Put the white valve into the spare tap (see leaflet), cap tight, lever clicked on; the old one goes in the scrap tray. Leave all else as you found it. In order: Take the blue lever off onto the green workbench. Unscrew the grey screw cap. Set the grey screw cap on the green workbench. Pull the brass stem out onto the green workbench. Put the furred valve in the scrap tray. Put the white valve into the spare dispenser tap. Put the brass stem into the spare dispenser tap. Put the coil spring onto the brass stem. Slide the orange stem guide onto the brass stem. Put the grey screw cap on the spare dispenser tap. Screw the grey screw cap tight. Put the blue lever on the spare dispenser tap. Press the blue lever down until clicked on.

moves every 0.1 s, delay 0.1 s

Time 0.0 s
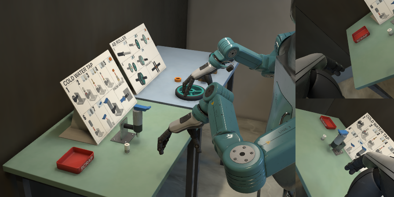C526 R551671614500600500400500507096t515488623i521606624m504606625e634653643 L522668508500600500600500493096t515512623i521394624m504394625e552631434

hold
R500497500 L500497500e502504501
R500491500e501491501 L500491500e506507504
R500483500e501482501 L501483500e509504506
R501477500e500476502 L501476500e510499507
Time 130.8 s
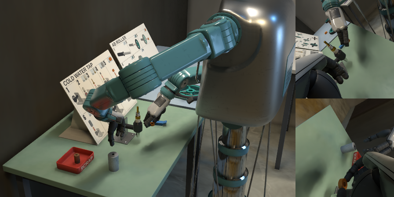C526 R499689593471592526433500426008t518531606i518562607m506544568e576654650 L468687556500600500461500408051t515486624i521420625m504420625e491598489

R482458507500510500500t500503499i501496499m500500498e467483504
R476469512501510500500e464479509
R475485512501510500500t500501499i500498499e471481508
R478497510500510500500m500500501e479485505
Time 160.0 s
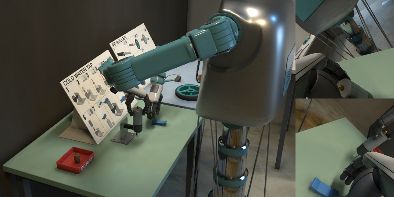C526 R506704633500600500458500409037t515521625i521573626m504572625e572633689 L487682597500600501400500496032t515480624i521432626m504432625e479611538

L498500500500555501500e501490546
L498500501500555501500
L498500501499554501500
L498500501499554501500e504491527
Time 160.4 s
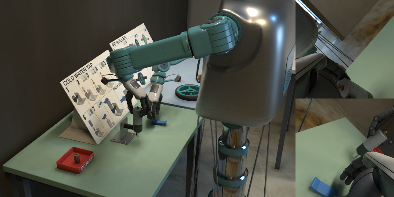C526 R506704633500600500458500409037t515521625i521573626m504572625e572633689 L487682597501600501421500561032t516480624i521432626m504432625e480609551

L498500501500551501500
L499500502500541501500
L499500502500529501500t500495499i500505499m500503499
L500500501500517500500t500499500i500501500m500501500
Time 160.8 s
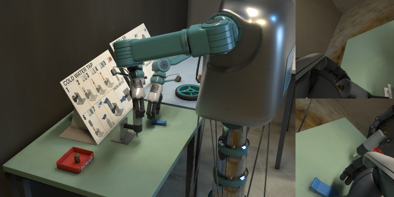C526 R506704633500600500458500409037t515521625i521573626m504572625e572633689 L486682597500600500485500599032t515480624i521432626m504432625e481605560

L500500501500508500500t500501500i500499500m500499500
Lt500501500i500498500m500498500
Lt500502500i500498500m500498500
Lt500503500i500498500m500497500
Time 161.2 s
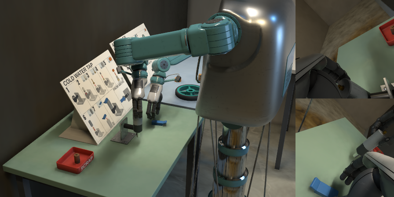C526 R506704633500600500458500409037t515521625i521573626m504572625e572633689 L486682597500600500496500600036t516481624i522430626m504431626e481605560

Lt500507500i500490500m500490500
hold
Lt500502500
hold
